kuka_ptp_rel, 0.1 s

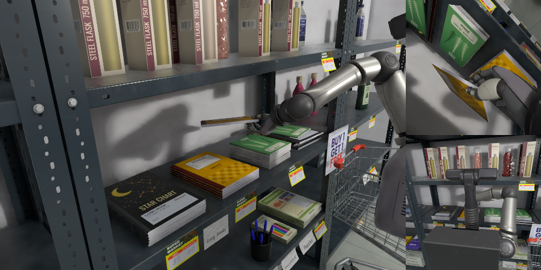R joints 151 11 61 109 82 71 104, 514 24 198, 98 -18 13, 13 -3 -99, 4, tips 14 38 103, 19 56 105, 4 55 104, -11 53 102. Torso joints 594. Base. Camera -24 776 459, 69 -65 -32, -70 -71 -5

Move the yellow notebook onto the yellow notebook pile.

PTP_REL {A1 -0.01, A2 4.10, A3 -0.26, A4 4.69, A5 -4.63, A6 -4.51, A7 -0.98}
GRIP(0.0)
